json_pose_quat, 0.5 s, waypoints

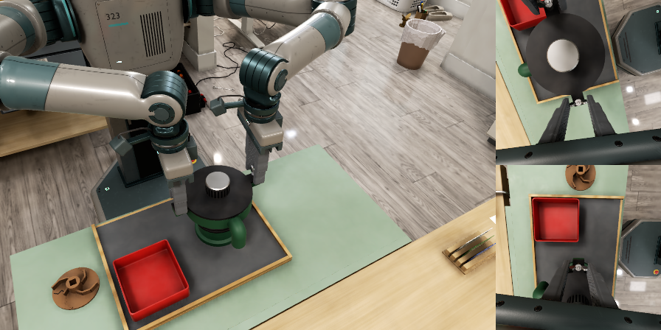R 639 -95 167, 0 0 -100, -99 13 0, 37. L 640 91 167, 0 0 -100, -99 13 0, 37. Base. Camera 1121 -231 781, -59 37 -72, 49 87 5
{"right": {"position": [0.639, -0.095, 0.167], "rotation": [0.001, -0.660, 0.751, 0.001], "gripper": 0.037}, "left": {"position": [0.640, 0.091, 0.167], "rotation": [0.001, -0.659, 0.752, 0.001], "gripper": 0.037}, "base": [0.000, 0.000, 0.000]}

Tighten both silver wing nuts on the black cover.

{"right": {"position": [0.640, -0.096, 0.167], "rotation": [-0.001, -0.702, 0.712, -0.002], "gripper": 0.044}, "left": {"position": [0.639, 0.090, 0.166], "rotation": [0.000, -0.704, 0.711, 0.002], "gripper": 0.044}, "base": [0.000, 0.000, -0.001]}
